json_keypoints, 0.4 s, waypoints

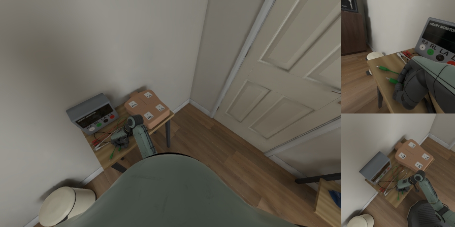R 387 321 -4, -36 5 -93, 24 97 -4, 0, tips 22 45 127, 25 66 129, 8 52 87, -13 48 78. Base. Camera 104 -2 749, 60 -2 -80, -3 -100 0
{"arm": {"points": [430.3, 315.0, 108.1, 384.4, 311.5, -3.2, 389.1, 330.9, -3.9], "thumb": [22.0, 45.3, 127.2], "index": [25.0, 66.3, 128.5], "middle": [7.9, 52.1, 87.3], "ring": [-13.4, 48.0, 78.0]}, "base": [0.0, 0.0, 0.000]}

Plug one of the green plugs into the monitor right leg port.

{"arm": {"points": [430.3, 315.2, 134.3, 384.4, 311.7, 23.1, 389.2, 331.1, 22.3], "thumb": [24.1, 58.0, 121.3], "index": [27.0, 54.0, 123.3], "middle": [8.0, 52.2, 80.8], "ring": [-13.3, 48.1, 72.6]}, "base": [0.1, 0.0, 0.000]}
